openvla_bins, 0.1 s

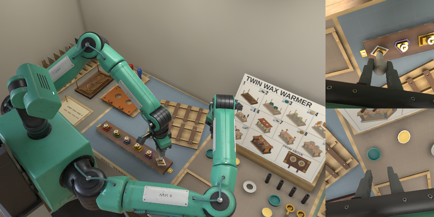R 228 126 1277, 1 68 73, 71 51 -49, 32. L -10 180 1285, 2 69 73, -46 -64 62, 25. Base. Camera 1166, -1 -68 -73

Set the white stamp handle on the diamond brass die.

128 128 128 128 128 128 74 128 129 129 128 128 128 34 128 128 128
